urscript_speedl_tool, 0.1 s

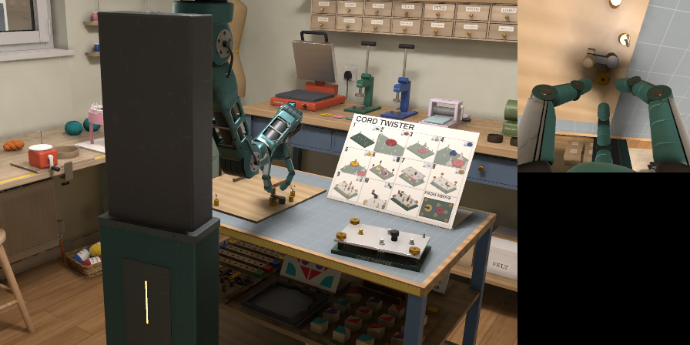R 60 578 1752, 1 100 0, 53 0 -85, 37, tips 0 -27 152, 23 13 152, -23 13 152. Base. Camera 651, 1 29 96, 100 -2 0

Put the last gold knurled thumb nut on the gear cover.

speedl(in_tool([-0.002, -0.002, 0.092, 0.00, 0.00, 0.00]), a=5)
rq_move(190)
set_thumb([0.000, 0.000, 0.000])
set_index([0.000, 0.000, 0.000])
set_middle([0.000, 0.000, 0.000])
set_base([0.000, 0.000, 0.00])
